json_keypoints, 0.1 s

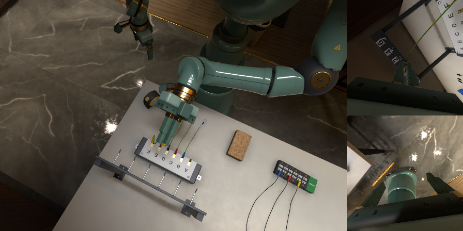R 390 -131 74, 0 0 -100, 0 -100 0, 110. L 548 311 258, 80 52 -30, -58 53 -62, 9. Base. Camera 610 431 802, -21 -29 -93, -85 53 3
{"right": {"points": [390.1, -131.3, 193.6, 390.0, -66.4, 73.6, 390.0, -196.4, 73.7]}, "left": {"points": [452.8, 248.0, 294.5, 540.1, 318.3, 249.3, 556.8, 303.1, 267.2]}, "base": [0.0, 0.0, 0.000]}

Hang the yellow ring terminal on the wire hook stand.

{"right": {"points": [390.1, -131.5, 193.6, 390.0, -66.5, 73.6, 390.0, -196.5, 73.6]}, "left": {"points": [469.4, 267.4, 290.5, 561.9, 337.7, 258.9, 573.4, 323.6, 267.6]}}
